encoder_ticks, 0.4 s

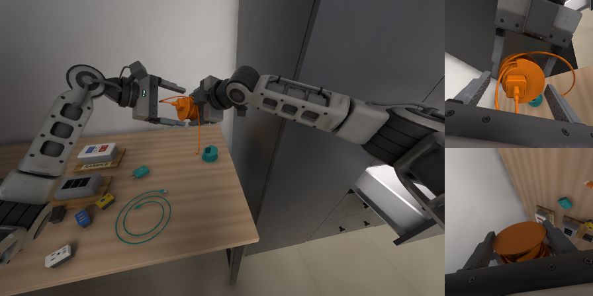R joints 86 18 -79 86 64 -44 -33, 584 92 419, 56 65 -52, -68 1 -73, 78. L joints 51 33 -22 96 -100 73 -74, 563 124 438, 47 -76 -45, -71 -2 -70, 92. Torso joints 443. Base. Head 0 39. Camera 126 0 628, 78 0 -62, 0 -100 0
3030,2257,1144,3026,2774,1553,1674,78,2633,2421,1802,3145,905,2879,1201,92,443,0,0,2048,2048,2486

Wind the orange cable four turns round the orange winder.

3038,2252,1147,3004,2833,1541,1627,68,2644,2444,1772,3144,927,2852,620,92,444,0,0,2048,2050,2486
